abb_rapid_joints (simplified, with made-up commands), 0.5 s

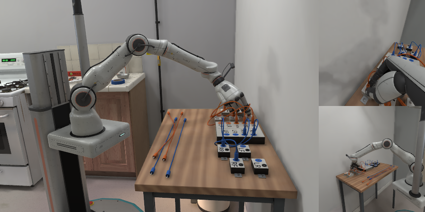R joints -46 45 73 -73 62 128, 720 464 914, 45 33 -83, 58 -81 -1, 0, tips 22 54 177, 23 79 179, 9 64 89, -14 61 79, -31 59 72. Torso joints 468. Base. Camera 1008 -888 1347, -49 83 -28, 87 50 -6
MoveAbsJ [-46.4,45.1,73.0,-73.4,62.1,128.2], v10, fine, tool0;
g_MoveTo 0.0;
Set_thumb [22.0,53.9,176.6];
Set_index [22.7,79.0,179.0];
Set_middle [9.1,63.9,89.5];
Set_ring [-14.1,60.8,79.0];
Set_little [-31.0,59.2,72.1];
Set_torso [468.1];
Set_base [0.0,0.0,0.0];

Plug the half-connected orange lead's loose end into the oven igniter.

MoveAbsJ [-46.5,45.9,73.0,-73.3,62.2,128.3], v20, fine, tool0;
Set_thumb [25.4,87.1,163.2];
Set_index [29.6,44.7,163.7];
Set_middle [9.1,63.9,89.6];
Set_ring [-14.2,60.3,79.4];
Set_little [-30.3,59.0,72.2];
Set_torso [467.3];
